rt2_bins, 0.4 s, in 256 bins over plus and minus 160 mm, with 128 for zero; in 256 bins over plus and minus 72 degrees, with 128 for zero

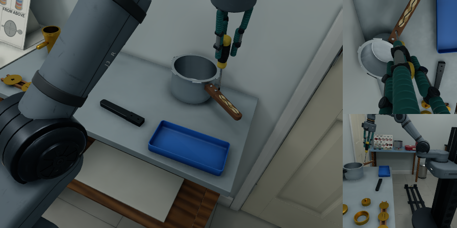R 687 -155 263, 22 -5 -97, -80 -59 -15, 32. Base. Camera 66 -242 592, 68 23 -69, 41 -91 10

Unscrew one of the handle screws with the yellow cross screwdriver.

0 128 128 128 148 132 43 255 128 128 128
